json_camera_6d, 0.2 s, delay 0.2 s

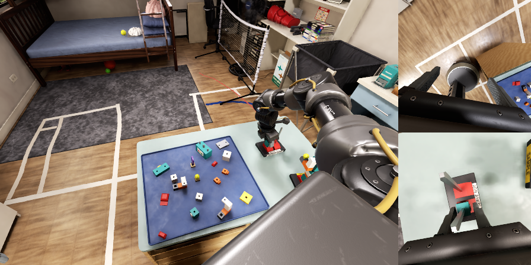R 358 48 948, 33 58 74, 31 68 -67, 38. L -460 312 365, 1 69 72, 46 -64 61, 110. Base. Camera 778, 0 -70 -72
{"right": {"position": [0.358, 0.048, 0.948], "rotation": [0.894, -0.447, -0.043, 0.307, 0.679, -0.667], "gripper": 0.038}, "left": {"position": [-0.460, 0.312, 0.365], "rotation": [-0.885, -0.331, 0.327, 0.465, -0.639, 0.613], "gripper": 0.110}, "base": [0.000, 0.000, 0.000]}

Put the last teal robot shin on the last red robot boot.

{"right": {"position": [0.350, 0.031, 0.920], "rotation": [0.891, -0.453, -0.037, 0.316, 0.676, -0.665], "gripper": 0.035}, "left": {"position": [-0.460, 0.312, 0.365], "rotation": [-0.885, -0.331, 0.327, 0.465, -0.639, 0.612], "gripper": 0.110}, "base": [0.000, 0.000, 0.000]}
